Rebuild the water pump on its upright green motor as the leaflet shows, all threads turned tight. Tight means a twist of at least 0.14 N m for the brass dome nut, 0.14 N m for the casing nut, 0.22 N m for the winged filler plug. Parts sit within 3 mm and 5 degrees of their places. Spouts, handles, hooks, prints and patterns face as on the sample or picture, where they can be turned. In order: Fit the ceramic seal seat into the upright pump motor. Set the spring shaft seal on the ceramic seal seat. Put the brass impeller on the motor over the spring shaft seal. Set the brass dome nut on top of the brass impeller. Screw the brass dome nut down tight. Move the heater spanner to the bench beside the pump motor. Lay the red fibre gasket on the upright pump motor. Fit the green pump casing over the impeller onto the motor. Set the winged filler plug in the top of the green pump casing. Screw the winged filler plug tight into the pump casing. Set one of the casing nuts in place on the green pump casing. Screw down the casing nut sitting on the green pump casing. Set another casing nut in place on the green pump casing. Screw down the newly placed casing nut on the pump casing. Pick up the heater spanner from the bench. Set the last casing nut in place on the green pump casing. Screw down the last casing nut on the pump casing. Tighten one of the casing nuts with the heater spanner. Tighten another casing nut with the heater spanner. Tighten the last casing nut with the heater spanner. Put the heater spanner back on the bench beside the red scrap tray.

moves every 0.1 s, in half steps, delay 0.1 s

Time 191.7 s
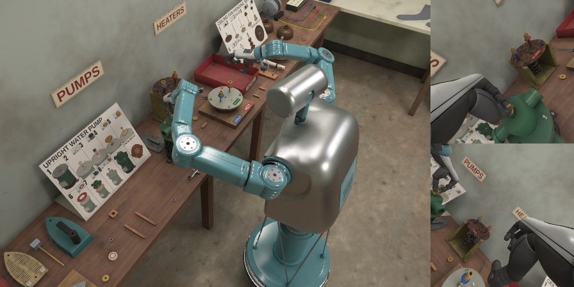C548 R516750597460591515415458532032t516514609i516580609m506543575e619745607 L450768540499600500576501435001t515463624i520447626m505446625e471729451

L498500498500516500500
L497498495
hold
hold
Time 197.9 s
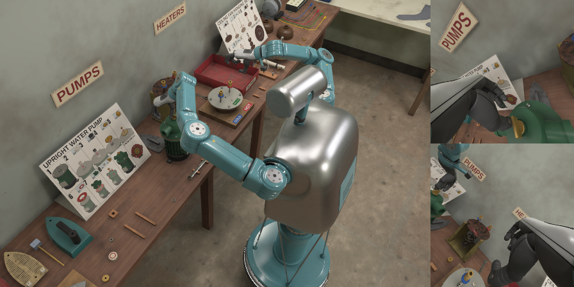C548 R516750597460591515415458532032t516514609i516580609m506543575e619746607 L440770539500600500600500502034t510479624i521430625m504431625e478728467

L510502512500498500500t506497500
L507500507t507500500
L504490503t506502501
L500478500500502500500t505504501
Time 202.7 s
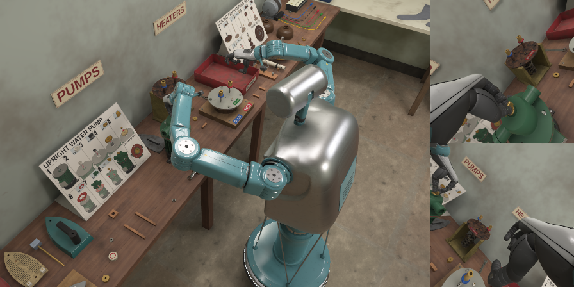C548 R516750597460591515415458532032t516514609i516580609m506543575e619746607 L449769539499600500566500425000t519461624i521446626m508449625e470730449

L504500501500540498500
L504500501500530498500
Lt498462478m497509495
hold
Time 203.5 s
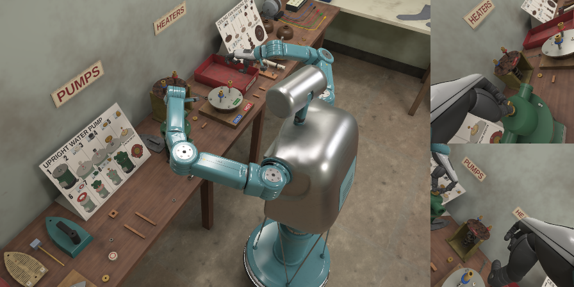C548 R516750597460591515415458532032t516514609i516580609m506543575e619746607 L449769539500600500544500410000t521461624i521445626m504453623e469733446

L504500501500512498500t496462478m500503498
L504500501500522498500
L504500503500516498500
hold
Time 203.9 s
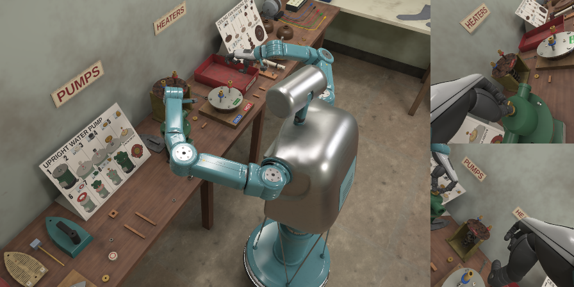C548 R516750597460591515415458532032t516514609i516580609m506543575e619746607 L449769539500600501535501406000t521461624i521445626m504453623e469734446

L506500503498502500500t495463478i498530483m501502499
hold
hold
L504500501500512498500t494463479
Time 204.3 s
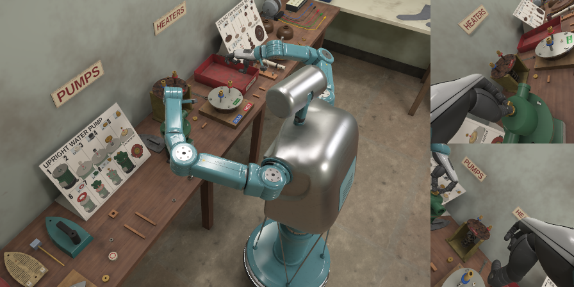C548 R516750597460591515415458532032t516514609i516580609m506543575e619746607 L450769539499600500534501406000t520461624i520445626m505452623e469734446

L504500501500522498500
L504500501498518498500
hold
Lt493463478i498530484m500502499
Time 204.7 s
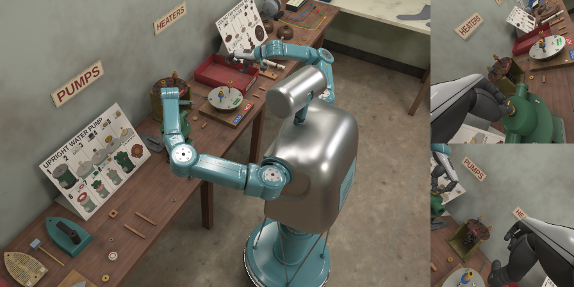C548 R516750597460591515415458532032t516514609i516580609m506543575e619746607 L450769539500600501524501403000t520461624i520444626m505452623e468736446

hold
hold
L504500503500486500500t496480492i499516494m500501500
L504500503500470500500t501500500i500501500m500501500e502482498
L504500503498464498500t500501500i500499500m500499500
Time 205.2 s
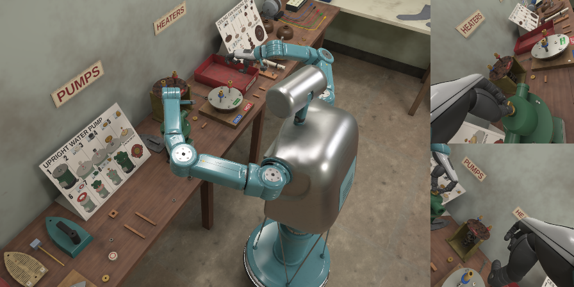C548 R516750597460591515415458532032t516514609i516580609m506543575e619746607 L450769539499600501531501405000t520461624i520444626m505452624e469735446

L502500502498462498500t500501500i501498500m500499500
L502500500498466498500t500501499i500497499m500498499
L502498500500470500500t500501499m500498499
L502496500500476500500t498507499i500493499m500488500
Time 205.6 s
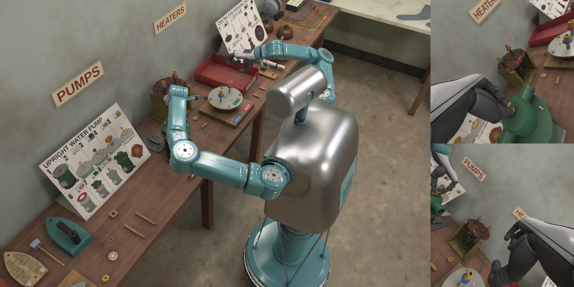C548 R516750597460591515415458532032t516514609i516580609m506543575e619746607 L450769539500600500554500416004t520464624i520442626m505449624e469732446

L500492500500482500500t497507500m500486500
L498476498498490500500t496504501i501496500m500488501
L493460491m499496501
L479460456e498480465
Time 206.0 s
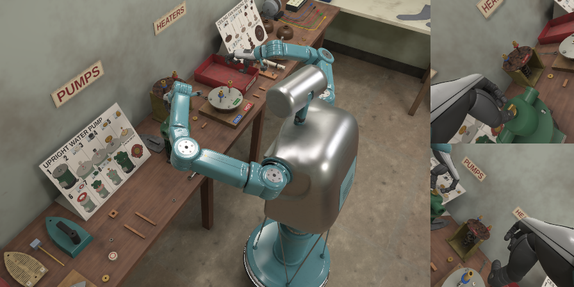C548 R516750597460591515415458532032t516514609i516580609m506543575e619746607 L450765539500600500562500422020t517470624i521436625m505435624e470729448

L461472419e490492427
L450480399t499500500m500501500e490498411
L451492403
L467508432
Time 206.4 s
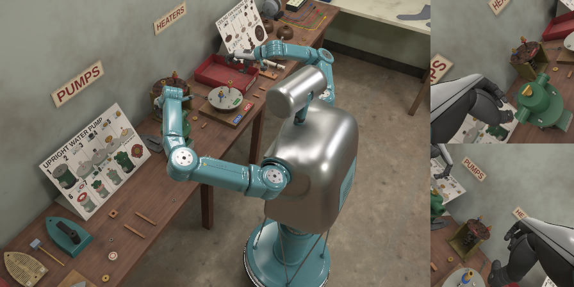C548 R516750597460591515415458532032t516514609i516580609m506543575e619746607 L441760522500600500563500422019t516470625i521436625m504436625e469727435

L484528461
L492522487
L496508497
L500500500
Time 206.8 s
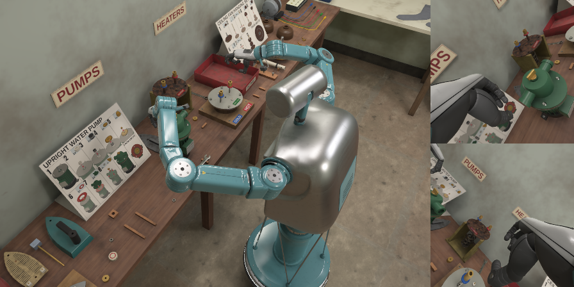C548 R516750597460591515415458532032t516514609i516580609m506543575e619746607 L438763515500600500562500422018t515470625i521436625m504437625e468730426

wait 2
Lt500504501i500494502m500504498
Lt499517502i498480503m501515486
Lt500532501i496467500m502520468
Lt500537498i495466497m502513459
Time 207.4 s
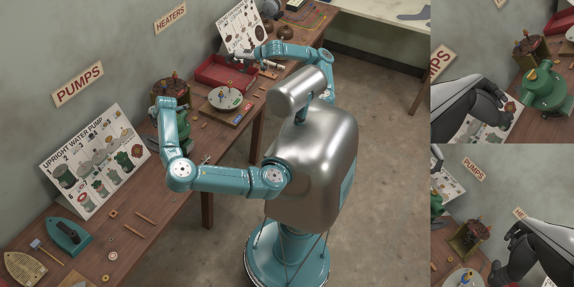C548 R516750597460591515415458532032t516514609i516580609m506543575e619746607 L438763515500600500562500422024t515474626i521429628m504442621e468730426

Lt501528496i496476495m501503466
Lm500500481
Li499496499m500501492
Lm500502496
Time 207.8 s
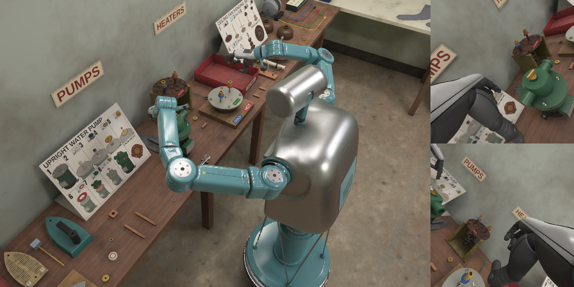C548 R516750597460591515415458532032t516514609i516580609m506543575e619746607 L438763515500600500562500422070t516510624i516395624m506455578e468730426

hold
L498502498t500492501i500503501m500500499
L493510483504494499500t500486501i500507501
L482520463507486497500t500485500i500512501
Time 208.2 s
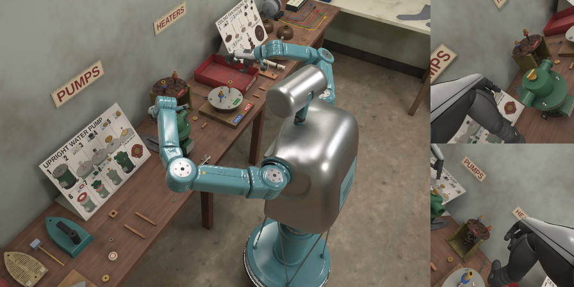C548 R516750597460591515415458532032t516514609i516580609m506543575e619746607 L438763515500600500562500422070t516511623i515396624m506457574e468730426

L468536436507484495500t500487494i500511500
L457550414507486495500t500487487
L451558401507486495500t500488484i500507491e516534415
L450560397507484495500t500490488i500511483e521526420
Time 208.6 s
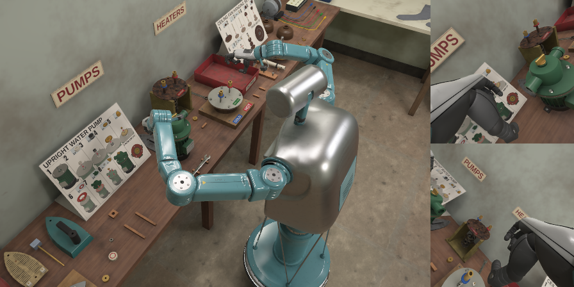C548 R516750597460591515415458532032t516514609i516580609m506543575e619746607 L431770502503600505570502429044t516492619i516410625m506456574e469736414

L452560397507482495500t501489493i501511483
L450562397507480495500t501490497i501510489
L448562396509480495500t501494499i501510497
L450560397509480495500i501511500
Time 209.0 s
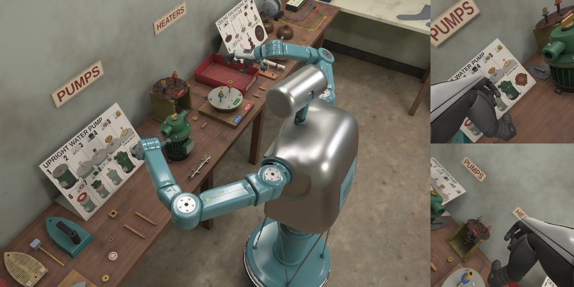C548 R516750597460591515415457532032t516514609i516580609m506543575e619746607 L421783481506599511579502439024t517478607i516423608m506456574e474742398

L450560397509480495500t500495500i500505500
L450560397509480493500t500496500i500505500
L450562395509480493500t500499499i501506498m500500499
L450560397507480495500t500503500i500502500m501500500
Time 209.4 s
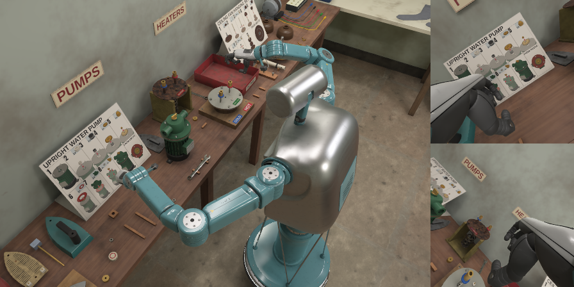C548 R516750597460591515415458532032t516514609i516580609m506543575e619746607 L410796459508598519587503451014t517473607i517432608m506456574e480748387

L450560397507482495500t501500500i500501500m500500501
L452562397507482495500t500493498i501507498m500500499e500514500
L452564399507482497500t500499500i500499500m500500501e492518511
L453562405507484497500t500499500
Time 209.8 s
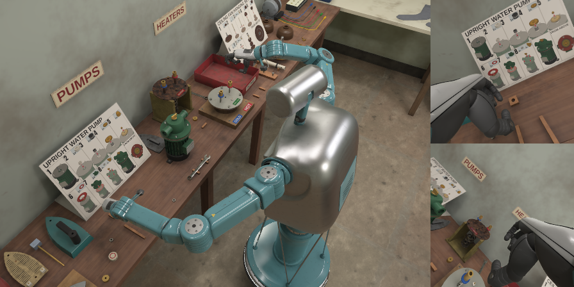C548 R516750597460591515415458532032t516514609i516580609m506543575e619746607 L399810437509596526593501464011t518472606i518436607m506457574e481751385

L462562421507484497500t500502501i499496501m500500501
L473556443507482497500
L485538469505486497500
L496522489
